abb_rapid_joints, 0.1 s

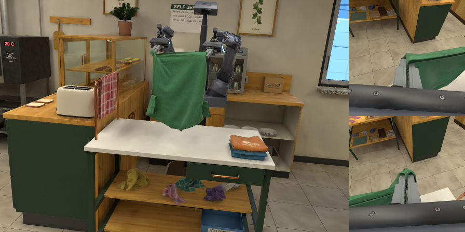R joints -7 35 7 54 -57 42 39, 749 -249 1329, 85 -19 -49, -22 -97 -1, 3. L joints -19 41 2 50 -17 36 -3, 747 50 1327, 81 -31 -50, -36 -93 0, 3. Torso joints 593. Base. Camera 2510 82 1452, -96 -10 -27, -12 99 6
T_ROB_R: MoveAbsJ [-7.4,35.1,7.5,54.4,-57.2,42.3,39.5], vmax, fine, tool0;
T_ROB_R: g_MoveTo 3.0;
T_ROB_L: MoveAbsJ [-18.5,40.9,2.0,50.0,-17.5,35.8,-3.2], vmax, fine, tool0;
T_ROB_L: g_MoveTo 2.7;
Set_torso [592.9];
Set_base [0.0,0.0,0.0];

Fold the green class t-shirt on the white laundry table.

T_ROB_R: MoveAbsJ [-7.0,40.9,8.1,45.7,-56.1,43.5,35.7], vmax, fine, tool0;
T_ROB_R: g_MoveTo 5.2;
T_ROB_L: MoveAbsJ [-17.0,46.2,3.2,41.5,-16.6,37.7,-5.5], vmax, fine, tool0;
T_ROB_L: g_MoveTo 1.5;
